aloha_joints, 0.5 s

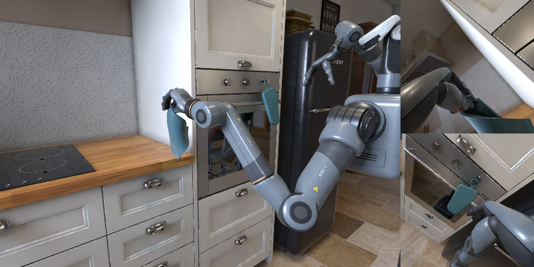R joints 119 91 -58 119 -71 101 -120, 343 -131 1216, 0 0 -100, 100 0 0, 96, tips 17 -13 122, 29 106 123, 6 107 125, -18 107 121. L joints 2 37 39 123 48 -40 -1, 548 525 1132, 89 6 -44, -44 -6 -90, 0, tips 16 -36 125, 24 -51 125, 6 -51 125, -13 -48 121. Torso joints 553. Camera -194 946 1201, 79 -58 -19, -60 -80 -1
[0.043, 0.637, 0.673, 2.149, 0.843, -0.702, -0.016, 0.00, 0.016, -0.036, 0.125, 0.024, -0.051, 0.125, 0.006, -0.051, 0.125, -0.013, -0.048, 0.121, 2.082, 1.581, -1.021, 2.079, -1.242, 1.762, -2.095, 1.00, 0.017, -0.013, 0.122, 0.029, 0.106, 0.123, 0.006, 0.107, 0.125, -0.018, 0.107, 0.121, 0.553]

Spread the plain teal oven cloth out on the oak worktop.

[0.038, 0.922, 0.698, 1.897, 1.048, -0.968, -0.042, 0.00, 0.019, -0.054, 0.120, 0.023, -0.042, 0.122, 0.006, -0.048, 0.123, -0.012, -0.049, 0.121, 2.082, 1.581, -1.021, 2.079, -1.243, 1.763, -2.096, 1.00, 0.017, -0.013, 0.122, 0.029, 0.106, 0.124, 0.006, 0.107, 0.125, -0.018, 0.107, 0.121, 0.553]
